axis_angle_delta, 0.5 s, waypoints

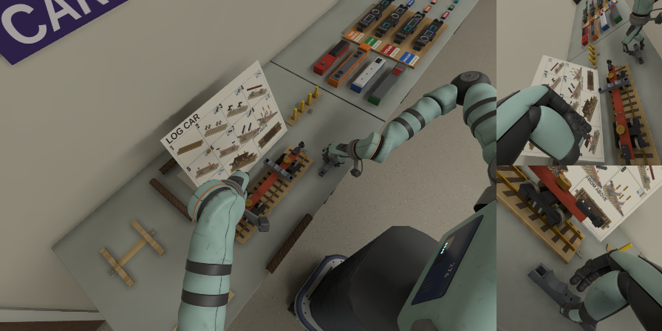R 426 -223 881, 0 0 -100, 100 -4 0, 26, tips 12 20 104, 20 59 106, 5 59 106. L 494 153 1132, 0 0 -100, -53 85 0, 0, tips 18 -37 67, 15 -40 105, 5 -37 62. Base. Camera 301 310 1711, 36 -34 -87, -74 -67 -4

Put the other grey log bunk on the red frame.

right position: 0.0 0.0 -1.4; rotation: 0.03 -1.00 0.00 0.2; gripper: 1.9; thumb: 0.0 0.3 0.0; index: 0.0 -0.5 0.0; middle: 0.0 -0.4 0.0
left position: 0.0 0.0 0.0; thumb: 0.0 0.0 0.1; index: 0.0 0.1 0.0; middle: 0.0 0.0 0.0
base: 0.0 0.0 0.0
